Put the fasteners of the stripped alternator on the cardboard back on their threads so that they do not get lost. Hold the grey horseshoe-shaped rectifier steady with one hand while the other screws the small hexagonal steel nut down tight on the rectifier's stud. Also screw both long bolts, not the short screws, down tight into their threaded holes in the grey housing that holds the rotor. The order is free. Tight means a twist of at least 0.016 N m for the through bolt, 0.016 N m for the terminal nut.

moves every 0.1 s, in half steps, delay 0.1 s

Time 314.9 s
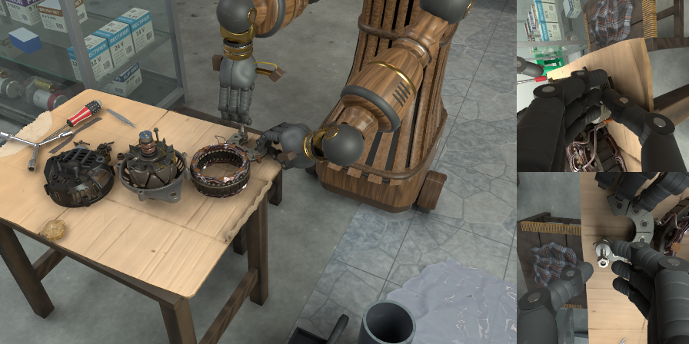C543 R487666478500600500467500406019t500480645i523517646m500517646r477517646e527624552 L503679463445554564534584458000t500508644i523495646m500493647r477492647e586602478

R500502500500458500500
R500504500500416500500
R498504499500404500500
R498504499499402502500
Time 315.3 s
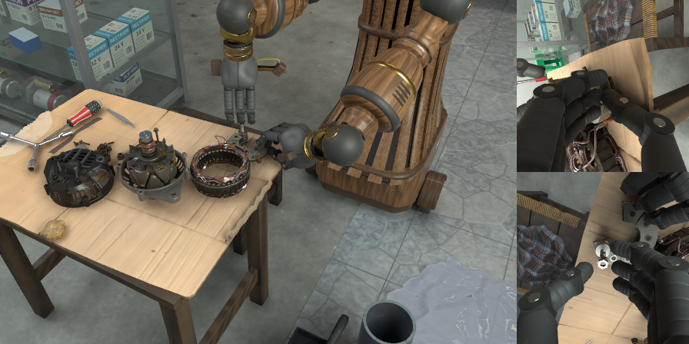C543 R487666478500600500507500400019t500480645i523517646m500517646r477517646e527624552 L503679463445554564534584458000t500508644i523495646m500493647r477492647e586602478

R500504500499402502500
R502504501502402501500
R500504500502402501500
R498504499500402500500
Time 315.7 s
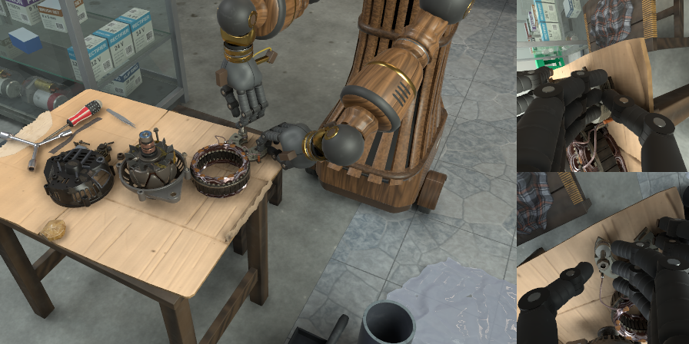C543 R486667478500600500574500432019t500480645i523517646m500517646r477517646e527624552 L503679463445554564534584458000t500508644i523495646m500493647r477492647e586602478

R500504500500402500500
R501504498500402500500
R501504498500402500500
R498502499500424500500
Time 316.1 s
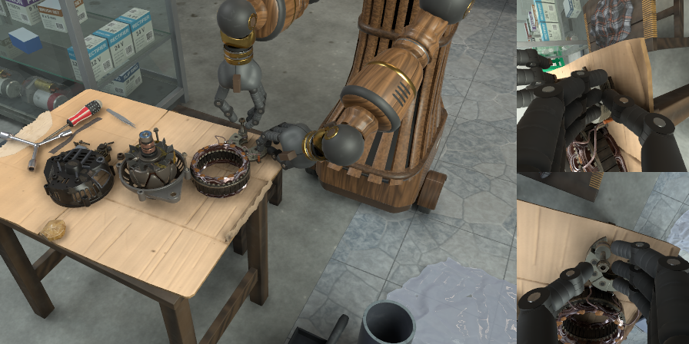C543 R486668478500600500600500501019t500480645i523517646m500517646r477517646e527624552 L503679463445554564534584458000t500508644i523495646m500493647r477492647e586602478

R499500502500464500500
R500500500
hold
hold
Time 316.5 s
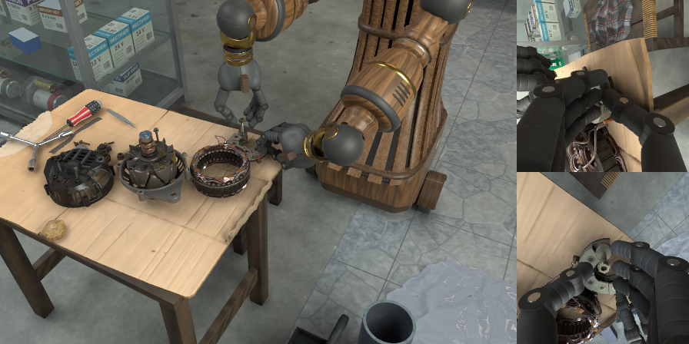C543 R486669478500600500596500526019t500480645i523517646m500517646r477517646e527624552 L503679463445554564534584458000t500508644i523495646m500493647r477492647e586602478

hold
Rt500505500i500496500m500496500r500495500
hold
Rt500505500i500496500m500496500r500495500
Rt500505500i500496500m500495500r500495500
Rt500505500i500496500m500501500r500495500
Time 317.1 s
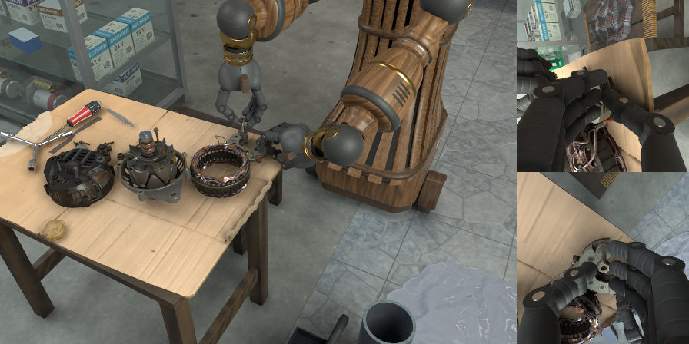C543 R486669478500600500597500526011t500485645i523513646m500514647r477512647e527624552 L503679463445554564534584458000t500508644i523495646m500493647r477492647e586602478

Rt500501500i500496500m500501500r500495500
Rt500499500i500495500r500495500
Rr500495500
Ri500495500
